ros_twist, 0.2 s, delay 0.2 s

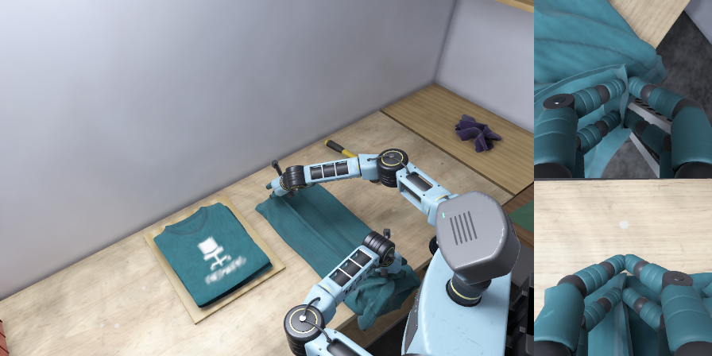R 684 -394 934, 53 -31 -79, -50 -87 1, 0, tips 19 -3 131, 19 6 133, -19 6 130, -19 -7 130. L 201 -217 951, -22 -38 -90, -95 -13 28, 0, tips 19 10 129, 19 -5 127, -19 -9 128, -19 7 128. Base. Camera 193 542 2049, 35 -62 -71, -89 -44 -5

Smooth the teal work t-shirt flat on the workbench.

right_twist: {linear: {x: -0.003, y: -0.009, z: -0.023}, angular: {x: 0.00, y: 0.00, z: 0.00}}
right_gripper: {position: 0.000}
right_thumb: {thumb_x: 0.000, thumb_y: 0.000, thumb_z: 0.000}
right_index: {index_x: 0.000, index_y: 0.000, index_z: 0.000}
right_middle: {middle_x: 0.000, middle_y: 0.000, middle_z: 0.000}
right_ring: {ring_x: 0.000, ring_y: 0.000, ring_z: 0.000}
left_twist: {linear: {x: 0.008, y: -0.016, z: -0.042}, angular: {x: 0.09, y: -0.08, z: -0.04}}
left_gripper: {position: 0.000}
left_thumb: {thumb_x: 0.000, thumb_y: 0.000, thumb_z: 0.000}
left_index: {index_x: 0.000, index_y: 0.000, index_z: 0.000}
left_middle: {middle_x: 0.000, middle_y: 0.000, middle_z: 0.000}
left_ring: {ring_x: 0.000, ring_y: 0.000, ring_z: 0.000}
cmd_vel: {linear: {x: 0.000, y: 0.000}, angular: {z: 0.00}}
